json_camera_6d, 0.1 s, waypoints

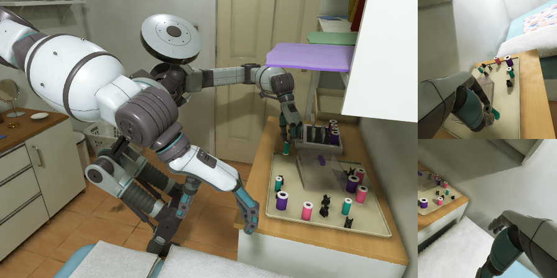R 12 160 592, 0 89 45, 98 9 -18, 119, tips 21 -14 152, 30 130 154, 6 130 155. L 343 8 1236, 0 89 45, -37 -42 83, 8, tips 22 -37 153, 24 -76 154, 9 -55 81. Base. Camera 701, 0 -89 -45
{"right": {"position": [0.012, 0.160, 0.592], "rotation": [0.201, -0.445, 0.872, 0.980, 0.091, -0.179], "gripper": 0.119, "thumb": [0.021, -0.014, 0.152], "index": [0.030, 0.130, 0.154], "middle": [0.006, 0.130, 0.155]}, "left": {"position": [0.343, 0.008, 1.236], "rotation": [-0.930, 0.169, -0.325, -0.367, -0.418, 0.831], "gripper": 0.008, "thumb": [0.022, -0.037, 0.153], "index": [0.024, -0.076, 0.154], "middle": [0.009, -0.055, 0.081]}, "base": [0.000, 0.000, 0.000]}

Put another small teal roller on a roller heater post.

{"right": {"position": [0.012, 0.159, 0.592], "rotation": [0.201, -0.444, 0.873, 0.980, 0.091, -0.179], "gripper": 0.119, "thumb": [0.021, -0.014, 0.152], "index": [0.030, 0.130, 0.154], "middle": [0.006, 0.130, 0.155]}, "left": {"position": [0.376, -0.034, 1.258], "rotation": [-0.922, 0.176, -0.346, -0.388, -0.414, 0.823], "gripper": 0.000, "thumb": [0.023, -0.051, 0.149], "index": [0.025, -0.063, 0.150], "middle": [0.009, -0.056, 0.078]}, "base": [0.000, 0.000, 0.000]}
